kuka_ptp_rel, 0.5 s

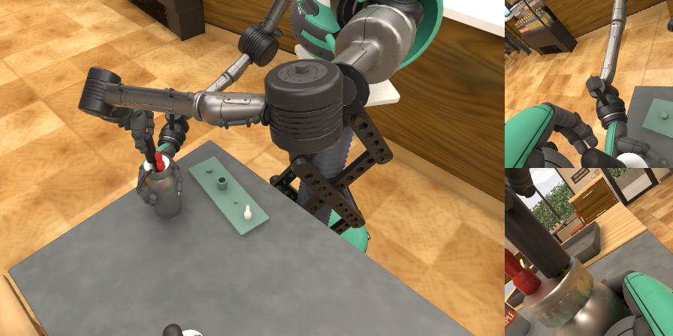R joints 26 -2 -42 56 104 -33 -16, 459 201 92, -29 92 -26, 95 30 1, 48, tips 16 14 123, 21 76 125, 5 77 125, -12 82 121, -26 87 108. L joints 99 51 -107 87 131 -64 -74, 478 169 243, 1 1 -100, 13 99 1, 39, tips 15 -20 124, 23 -74 126, 6 -74 126, -10 -41 66, -21 -39 59. Torso joints 362. Base. Camera 355 781 794, -12 -66 -74, -98 18 1

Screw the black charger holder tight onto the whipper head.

R: PTP_REL {A1 0.02, A2 0.02, A3 -0.03, A4 0.04, A5 -0.02, A6 0.02, A7 0.07}
R: GRIP(33.0)
L: PTP_REL {A1 15.70, A2 7.65, A3 -17.20, A4 21.25, A5 -32.74, A6 25.72, A7 67.66}
L: GRIP(39.2)
